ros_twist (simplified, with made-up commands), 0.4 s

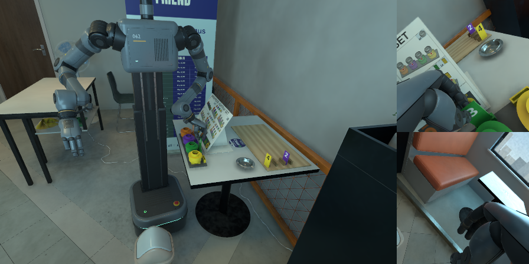R 374 -369 988, -1 -2 -100, 100 9 -1, 34, tips 17 22 123, 26 72 125, 6 72 124, -13 40 67. L 216 254 856, 3 3 -100, -17 -98 -4, 0, tips 17 -38 123, 24 -55 125, 6 -54 124, -13 -42 57. Base. Camera 1210 -183 1484, -81 34 -48, 37 93 5

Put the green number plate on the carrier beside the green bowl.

right_twist: {linear: {x: 0.000, y: 0.000, z: 0.000}, angular: {x: 0.00, y: 0.00, z: 0.00}}
right_gripper: {position: 0.035}
right_thumb: {thumb_x: 0.000, thumb_y: 0.000, thumb_z: 0.000}
right_index: {index_x: 0.000, index_y: 0.000, index_z: 0.000}
right_middle: {middle_x: 0.000, middle_y: 0.000, middle_z: 0.000}
right_ring: {ring_x: 0.000, ring_y: 0.000, ring_z: 0.000}
left_twist: {linear: {x: 0.000, y: 0.000, z: -0.024}, angular: {x: 0.00, y: 0.00, z: 0.00}}
left_gripper: {position: 0.000}
left_thumb: {thumb_x: 0.000, thumb_y: 0.000, thumb_z: 0.000}
left_index: {index_x: 0.000, index_y: 0.000, index_z: 0.000}
left_middle: {middle_x: 0.000, middle_y: 0.000, middle_z: 0.000}
left_ring: {ring_x: 0.000, ring_y: 0.000, ring_z: 0.000}
cmd_vel: {linear: {x: 0.000, y: 0.000}, angular: {z: 0.000}}
